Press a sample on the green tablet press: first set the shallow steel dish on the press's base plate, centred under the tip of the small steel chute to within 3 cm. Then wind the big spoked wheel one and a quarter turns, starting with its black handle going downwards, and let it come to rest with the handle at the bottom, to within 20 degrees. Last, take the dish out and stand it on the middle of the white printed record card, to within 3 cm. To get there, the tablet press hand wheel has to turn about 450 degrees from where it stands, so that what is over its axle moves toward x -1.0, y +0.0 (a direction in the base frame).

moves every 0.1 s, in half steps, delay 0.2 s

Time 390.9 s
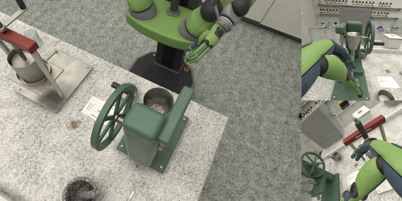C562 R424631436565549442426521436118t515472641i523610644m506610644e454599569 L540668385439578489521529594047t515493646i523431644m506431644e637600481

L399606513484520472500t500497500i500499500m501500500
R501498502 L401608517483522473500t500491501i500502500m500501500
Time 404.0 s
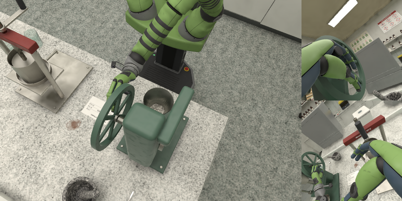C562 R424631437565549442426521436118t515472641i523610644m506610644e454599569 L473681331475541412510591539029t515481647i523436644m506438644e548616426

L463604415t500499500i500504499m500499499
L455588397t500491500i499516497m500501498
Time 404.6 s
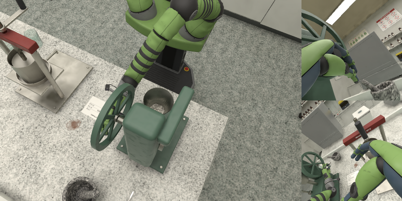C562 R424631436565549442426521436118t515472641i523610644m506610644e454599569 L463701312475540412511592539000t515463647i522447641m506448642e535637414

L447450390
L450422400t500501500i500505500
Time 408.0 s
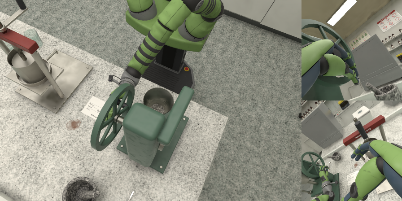C562 R424631436565549442426521436118t515472641i523610644m506610644e454599569 L467696320475540412510592539003t515470646i522455642m506449644e539630417

L466524420
L476512442t501497500i500498501
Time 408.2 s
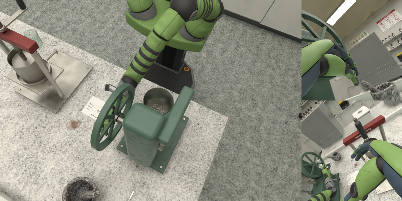C562 R424631436565549442426521436118t515472641i523610644m506610644e454599569 L463700312475539411510592538006t515471646i523451643m506449644e535637414

L489506465
Lt501496500
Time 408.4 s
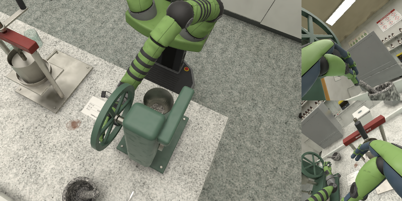C562 R424631436565549442426521436118t515472641i523610644m506610644e454599569 L460701307475539411510592537007t515471646i523450644m506449644e534641412

hold
Lt500496500
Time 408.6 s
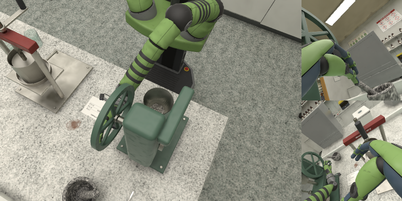C562 R424631436565549442426521436118t515472641i523610644m506610644e454599569 L460701306475538411510592537006t515470646i523449644m506449644e533643412

L503504494t500496499
hold
L505504497t500504500i500494500m500493500
L508506502t501511500i500488500m500488500
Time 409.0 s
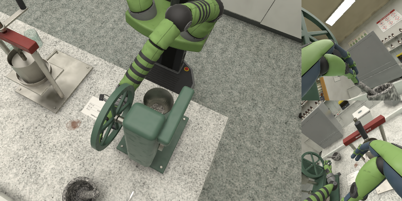C562 R424631436565549442426521436118t515472641i523610644m506610644e454599569 L460701305475538411510592537005t515469646i523449644m506449644e533643412

L511506507t501519500i500484500m500485500
L512504514t501517500m500489500
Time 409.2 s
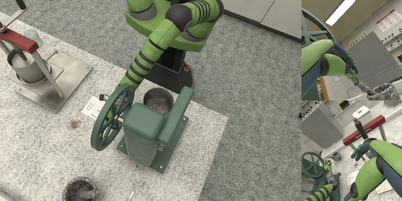C562 R424631436565549442426521436118t515472641i523610644m506610644e454599569 L460701306475538411510592537016t515474646i523443644m506443644e533643412

L511500519t500514499
L508496523t499502500
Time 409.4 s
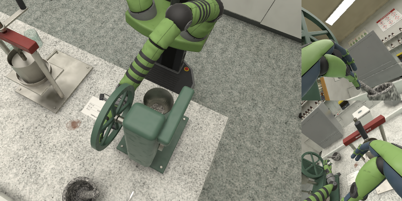C562 R424631436565549442426521436118t515472641i523610644m506610644e454599569 L460701306476540411510592538038t516486646i523433644m506434644e534641412

L510488529t499497500
L513480536
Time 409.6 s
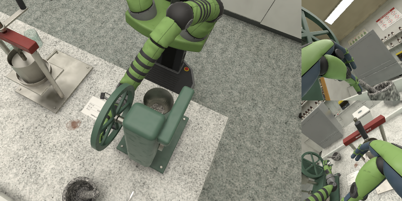C562 R424631436565549442426521436118t515472641i523610644m506610644e454599569 L461701308476540412511591539044t515491646i523432644m506432644e534640413

L519466554
L523450572t500499500
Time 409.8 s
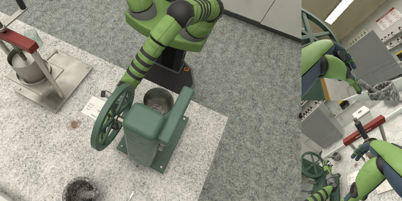C562 R424631436565549442426521436118t515472641i523610644m506610644e454599569 L462700310476540412511591539041t515488646i523432644m506432644e535638414

L526434591
L532430606
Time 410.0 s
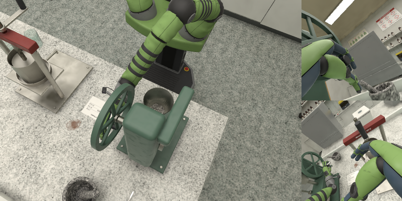C562 R424631436565549442426521436118t515472641i523610644m506610644e454599570 L463697315476541412511591539041t515487646i523432644m506432644e536633416

L536446620505502497500
L539478625515506494500
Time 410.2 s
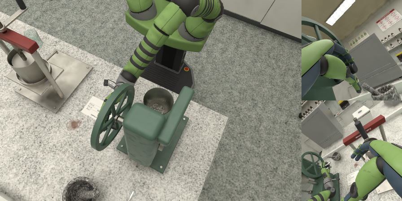C562 R424631436565549442426521436118t515472641i523610644m506610644e454599570 L465691323476540412511591539040t515487646i523432644m506432644e539626420

L546510626525508488500
L551534623533510486500
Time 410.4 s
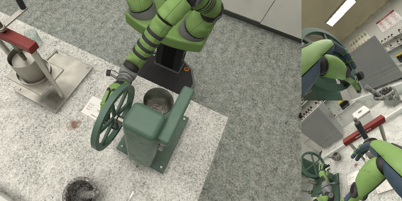C562 R424631436565549442426521436118t515472641i523610644m506610644e454599569 L468688333475543413512590541040t515487646i523432644m506432644e543619425

L560548618535510485500
L570552612537512484500
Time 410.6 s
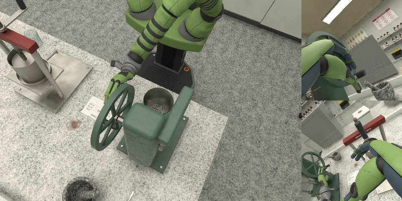C562 R424631436565549442426521436118t515472641i523610644m506610644e454599569 L471691344474551418517586548040t515487646i523432644m506432644e548613429

L583554602537512484500
L595552591537512484500
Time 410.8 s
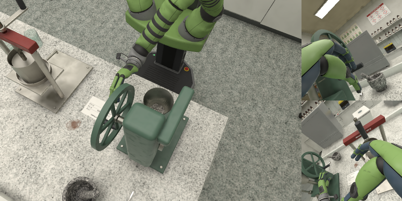C562 R424631436565549442426521436118t515472641i523610644m506610644e454599569 L476695353474559424522580555040t515487646i523432644m506432644e553609431

L606552578538512486500
L616552563538512486500
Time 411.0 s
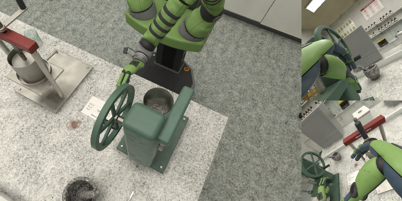C562 R424631436565549442426521436118t515472641i523610644m506610644e454599569 L483700361475568431527573562040t515487646i523432644m506432644e560605434

L625552546537512484500
L631550532535512485500
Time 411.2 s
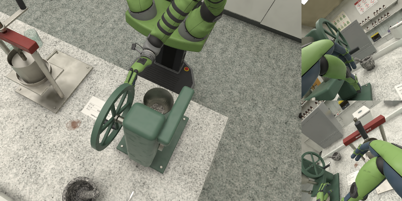C562 R424631436565549442426521436118t515472641i523610644m506610644e454599569 L492705367475575439532566568040t515487646i523432644m506432644e568602435

L635548515533510486500
L637544503530510488500
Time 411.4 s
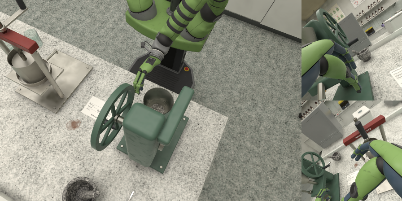C562 R424631436565549442426521436118t515472641i523610644m506610644e454599569 L502709371477582448538557573040t515487646i523432644m506432644e576600436

L636542489528508489500
L630538482525508488500
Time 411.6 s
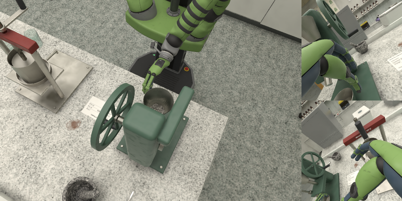C562 R424631436565549442426521436118t515472641i523610644m506610644e454599569 L513714372478587456541549576040t515487646i523432644m506432644e585598437

L615532476522506490500
L593526477517506493500
